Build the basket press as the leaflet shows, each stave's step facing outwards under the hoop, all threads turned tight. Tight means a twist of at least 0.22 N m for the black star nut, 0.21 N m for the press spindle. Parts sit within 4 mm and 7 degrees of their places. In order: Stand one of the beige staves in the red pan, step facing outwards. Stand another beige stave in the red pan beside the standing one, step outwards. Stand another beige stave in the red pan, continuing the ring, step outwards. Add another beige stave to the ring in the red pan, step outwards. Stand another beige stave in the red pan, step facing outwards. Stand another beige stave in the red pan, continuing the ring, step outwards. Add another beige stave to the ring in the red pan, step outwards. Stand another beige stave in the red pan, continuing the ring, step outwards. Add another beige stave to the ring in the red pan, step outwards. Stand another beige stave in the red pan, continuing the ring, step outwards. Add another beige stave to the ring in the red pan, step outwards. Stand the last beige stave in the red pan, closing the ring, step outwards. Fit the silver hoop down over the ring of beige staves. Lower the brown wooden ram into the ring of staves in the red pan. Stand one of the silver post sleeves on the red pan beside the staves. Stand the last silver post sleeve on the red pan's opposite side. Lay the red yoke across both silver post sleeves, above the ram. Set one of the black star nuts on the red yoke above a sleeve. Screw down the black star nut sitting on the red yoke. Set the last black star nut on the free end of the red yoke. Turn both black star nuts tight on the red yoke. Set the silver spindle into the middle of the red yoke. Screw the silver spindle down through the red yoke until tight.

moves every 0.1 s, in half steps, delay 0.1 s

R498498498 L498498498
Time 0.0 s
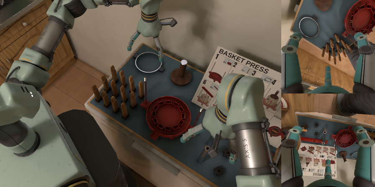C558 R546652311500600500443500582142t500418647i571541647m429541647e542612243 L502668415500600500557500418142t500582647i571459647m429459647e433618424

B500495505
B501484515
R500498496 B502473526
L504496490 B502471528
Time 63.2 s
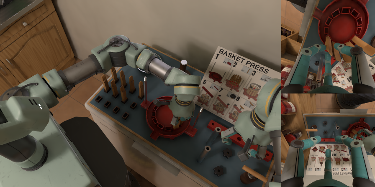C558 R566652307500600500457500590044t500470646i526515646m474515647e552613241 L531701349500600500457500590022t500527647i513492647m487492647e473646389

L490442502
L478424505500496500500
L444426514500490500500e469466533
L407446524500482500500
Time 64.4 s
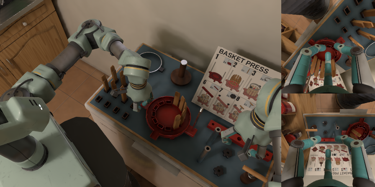C558 R566652307500600500457500590044t500470646i526515646m474515647e552613241 L490695363501600500431500573022t500527647i513492647m487492647e444649415

L415532633500470500500
L437528628500474500500
L458526602
L473522571500490502500
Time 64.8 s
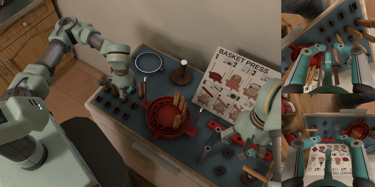C558 R565652308500600500457500590044t500470646i526515646m474515647e552613241 L475700383501600500420501560022t500527647i513492647m487492647e419653424

L485514539
hold
hold
hold
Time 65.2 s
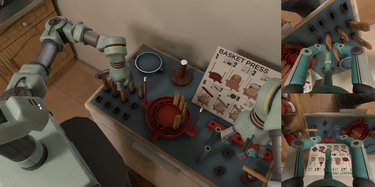C558 R566652308500600500457500590044t500470646i526515646m474515647e552613241 L472703392500600499418500557022t500527647i513492647m487492647e410654425

hold
hold
hold
L500498496
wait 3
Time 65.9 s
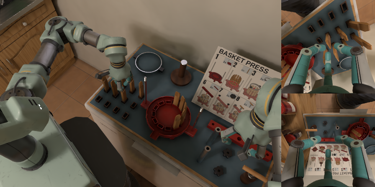C558 R566652308500600500457500590044t500470646i526515646m474515647e552613241 L472704392500600500418500557022t500527647i513492647m487492647e411654425

hold
L500504498
L502514496502498500500
L502530496
L502542496
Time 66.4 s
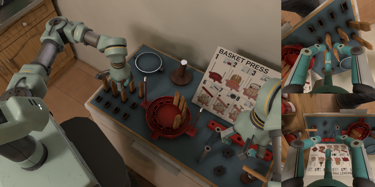C558 R566652308500600500457500590044t500470646i526515646m474515647e552613241 L472704392500600500417500557022t500527647i513492647m487492647e411654425

L500542498500498498500
L498534498
L498522500
L498510500500500500500
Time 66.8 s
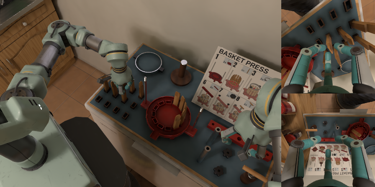C558 R566652308500600500457500590044t500470646i526515646m474515647e552613241 L473711392500600500417500556022t500527647i513492647m487492647e411659425

hold
hold
L498498498
hold
Lt500494501i496503500m504502500
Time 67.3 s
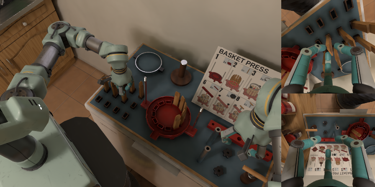C558 R566652308500600500457500590044t500470646i526515646m474515647e552613241 L473712392500600500417500556022t500527647i513492647m487492647e411659425

Lt500492499
Lt500491499i496503500m504503500
Lt500490498i496502500m504503500
Lt500490498
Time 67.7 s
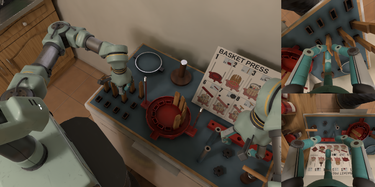C558 R566652308500600500457500590044t500470646i526515646m474515647e552613241 L472712392500600500417500556011t500518646i509495647m491495647e411659425

Lt500490497
Lt500490497i497503498m503502498
Lt500490497i496505497m504505497
Lt500490497i496508496m504507496
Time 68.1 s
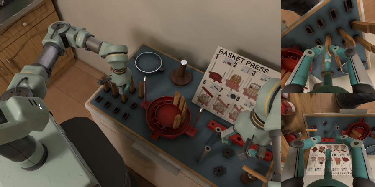C558 R566652307500600500457500590044t500470646i526515646m474515647e552613241 L472712392500600500417500556006t500512646i508493648m492493648e411659425

Lt500489496i495510495m505509495
Li495512495m505511495
hold
hold
L498484498
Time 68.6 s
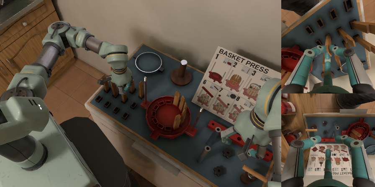C558 R566652308500600500457500590044t500470646i526515646m474515647e552613241 L472712392500600500417500556005t500512647i508494647m493494647e411659425

L500466496500502500500
L505440480500510500500
L514420457500522500500
L531416417500542500500
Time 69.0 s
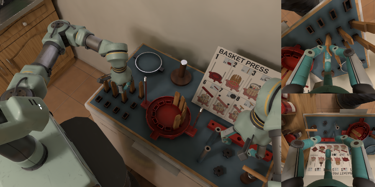C558 R566652308500600500457500590044t500470646i526515646m474515647e552613241 L473709391500600500418500557005t500512647i507495647m493495647e412657425

L548422380500562500500
L571436357500576500500
L593446354500582500500
L617456368500584500500
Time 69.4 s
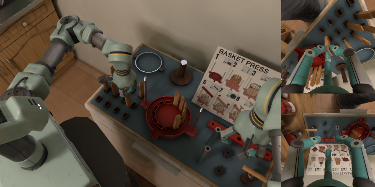C558 R565652308500600500457500590044t500470646i526515646m474515647e552613241 L479697376500600500436500577004t500513648i507495647m493495647e427649422

L638462387500584500500
L655470408500584500500
L659478428500580500500
L646492446500566498500
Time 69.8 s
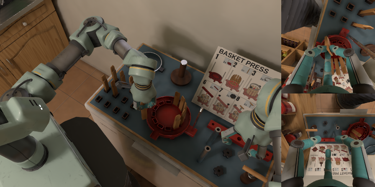C558 R566652307500600500457500590044t500470646i526515646m474515647e552613241 L499691358499600500476500597004t500513648i507495647m493495647e453641409

L621504461500548498500
L579518477500528496500
L542526488
L516522497
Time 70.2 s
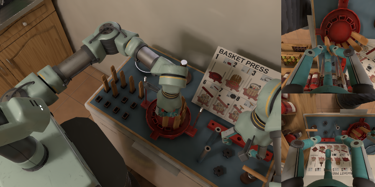C558 R566652307500600500457500590044t500470646i526515646m474515647e552613241 L521691350499600500507500600004t500513648i507495647m493495647e468638395

L502514500
hold
hold
hold
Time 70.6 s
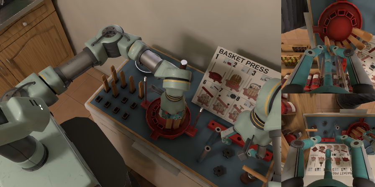C558 R566652307500600500457500590044t500470646i526515646m474515647e552613241 L522694349500600500508500600004t500513648i507495647m493495647e468639395

L498498500500500500500
hold
hold
L496498500
L496502498502500500500
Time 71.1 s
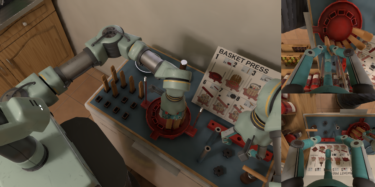C558 R566652307500600500457500590044t500470646i526515646m474515647e552613241 L522694349500600500508500600004t500513648i507495647m493495647e468639395

L496506494506500500500
L496508494508500500500
L498510494
L498510496
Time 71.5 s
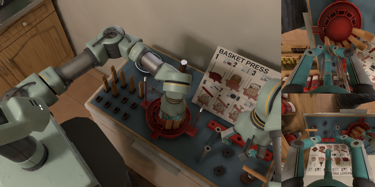C558 R566652307500600500457500590044t500470646i526515646m474515647e552613241 L522695349500600503508497600004t500513648i507495647m493495647e469639394

L496512496
L496514498
L496514496498500500500
L496512496496500500500
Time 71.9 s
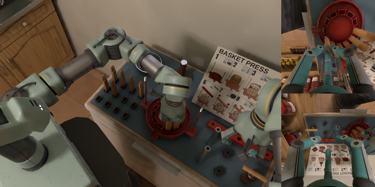C558 R566652307500600500457500590044t500470646i526515646m474515647e552613241 L522697348500600504508496600004t500513648i507495647m493495647e470640393

L496512494494500500500
L496512496494500500500
L496512496
hold
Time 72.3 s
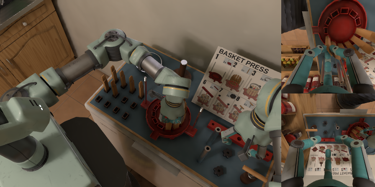C558 R566652307500600500457500590044t500470646i526515646m474515647e552613241 L522700348500600501508499600004t500513648i507495647m493495647e470643394

L496504498498500500500
hold
hold
hold
hold
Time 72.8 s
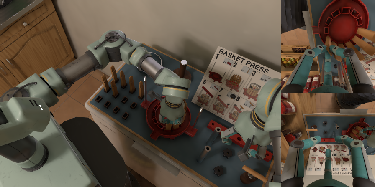C558 R566652307500600500457500590044t500470646i526515646m474515647e552613241 L522701347500600500508500600004t500513648i507495647m493495647e469644394

hold
L496498502
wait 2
Lt500505499i504498500m496498500
hold
Lt500505499i504498500m496498500
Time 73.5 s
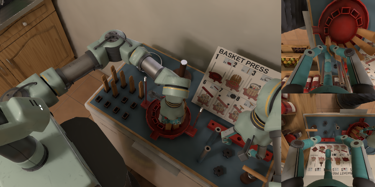C558 R566652307500600500457500590044t500470646i526515646m474515647e552613241 L522701348500600500508500600008t500515647i508495647m492494646e469644394

Lt500506499i504497500m496497500
Lt500506499i503498500m497498500
Lt500508500i502499500m498499500
Li501500500m499500500
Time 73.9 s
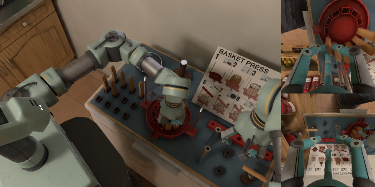C558 R566652307500600500457500590044t500470646i526515646m474515647e552613241 L522701348500600500508500600019t500523646i513492647m487492646e469644394

hold
Lt500501500
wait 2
L496484500
L494466500
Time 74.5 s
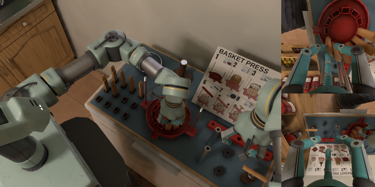C558 R566652307500600500457500590044t500470646i526515646m474515647e552613241 L522701348500600500508500600023t500527646i513492647m487492646e469644394

L488436504500494498500
L474414511500486500500
L439414526500472500500
L404430544500458500500
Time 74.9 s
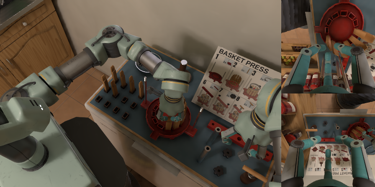C558 R566652307500600500457500590044t500470646i526515646m474515647e552613241 L520692348500600500504500600023t500527646i513492647m487492646e468639395

L368460561500446500500e407502586
L351488576500438500500e388530596
L345512590500434500500e372546597
L350526602500432500500e353550594
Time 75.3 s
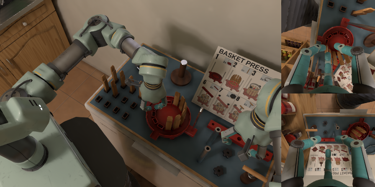C558 R566652307500600500457500590044t500470646i526515646m474515647e552613241 L502686358501600500476500597023t500527646i513492647m487492646e456637406

L358536611500432500500e337548586
L366544619500432502500
L375548627500432502500
L383552628500434502500
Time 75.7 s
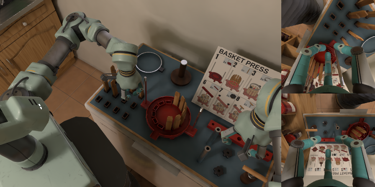C558 R566652307500600500457500590044t500470646i526515646m474515647e552613241 L480692375501600500443501582023t500527646i513492647m487492646e432645420

L393552624500440500500
L404550610500450500500
L427542585500466500500
L450534558
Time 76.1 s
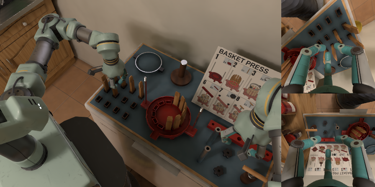C558 R565652308500600500457500590044t500470646i526515646m474515647e552613241 L465700394501600500421501561023t500527646i513492647m487492646e405651426

L473520531t500499500
L487510515
hold
hold
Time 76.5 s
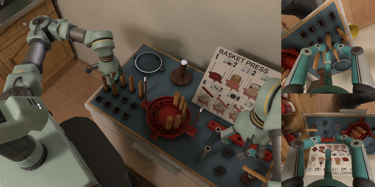C558 R565652308500600500457500590044t500470646i526515646m474515647e552613241 L460704400501600499417501556022t500526646i513492647m487492646e395653426

hold
L498498498
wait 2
L500498496
L502498496
hold
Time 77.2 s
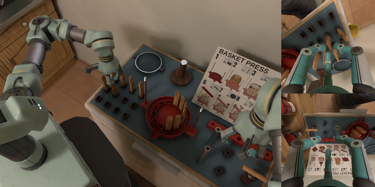C558 R565652308500600500457500590044t500470646i526515646m474515647e552613241 L460704400500600500417501556022t500526646i513492647m487492646e395653426

hold
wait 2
L500504498500498500500
L502512498500496500500
L504528498
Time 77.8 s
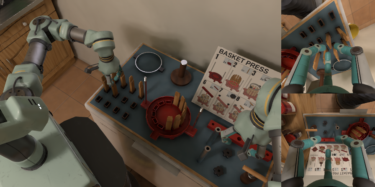C558 R565652308500600500457500590044t500470646i526515646m474515647e552613241 L460704400500600500417501556022t500526646i513492647m487492646e395653426

L502542498
L500542498
L500534498
L500522498
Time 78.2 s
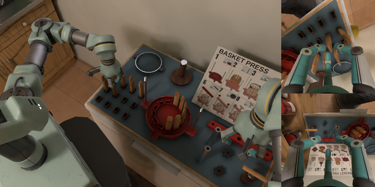C558 R566652308500600500457500590044t500470646i526515646m474515647e552613241 L461709400500600500416500555022t500526646i513492647m487492646e395656426

L498510498
hold
hold
hold
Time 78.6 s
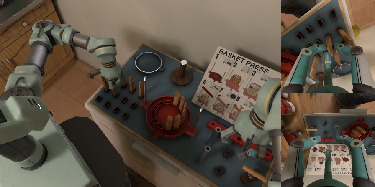C558 R566652308500600500457500590044t500470646i526515646m474515647e552613241 L461712400500600500416500555022t500526646i513492647m487492646e395658425

Lt500495501i496503500m504503500
Lt500492500
Lt500491499i496503500m504503500
Lt500490498i496502500m504502500
Lt500490498
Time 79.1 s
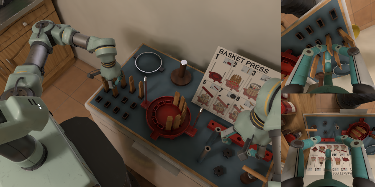C558 R566652308500600500457500590044t500470646i526515646m474515647e552613241 L461712400500600500416501555012t500519646i510495647m490494647e395658425

Lt500490498m502502500
Lt500490497i497503498m503503499
Lt500489496i496506497m504506498
Li495508496m505509497
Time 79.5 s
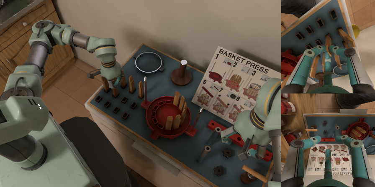C558 R566652308500600500457500590044t500470646i526515646m474515647e552613241 L461712400500600500416501555006t500512646i508493648m492493648e395658425

Li495511495m505511495
hold
Li495512494m503511495
hold
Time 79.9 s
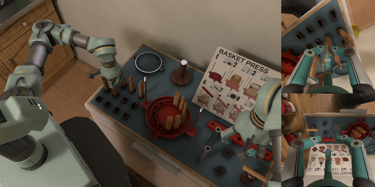C558 R566652308500600500457500590044t500470646i526515646m474515647e552613241 L461712400500600500416501555005t500512647i508494647m493494648e395658425

hold
L500486498
L500470496
L506442488500510500500
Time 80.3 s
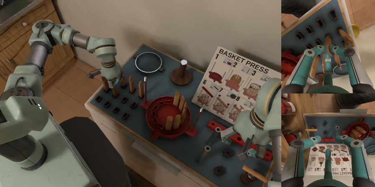C558 R565652308500600500457500590044t500470646i526515646m474515647e552613241 L461712400500600500416500555005t500513647i507495647m492495647e395658425

L513422471500524500500
L532414437500550500500
L548420404502574500500
L567434377502594500500
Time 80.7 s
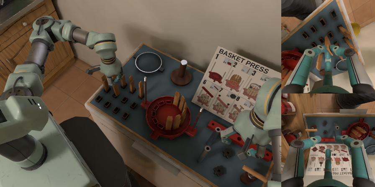C558 R565652308500600500457500590044t500470646i526515646m474515647e552613241 L463702396501600500423501563005t500514648i507496646m492496647e399653426

L583448365502604502500
L599458364500608502500
L613466374500608502500
L628470387500610500500
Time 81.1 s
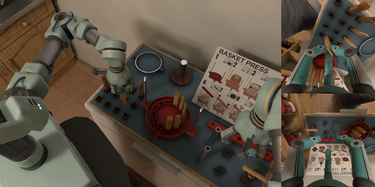C558 R566652308500600500457500590044t500470646i526515646m474515647e552613241 L475694377500600501464499593005t500514648i507496646m492496647e423646423

L638476403500610500500
L645482417498608498500
L645488427498600498500
L626500441500580498500
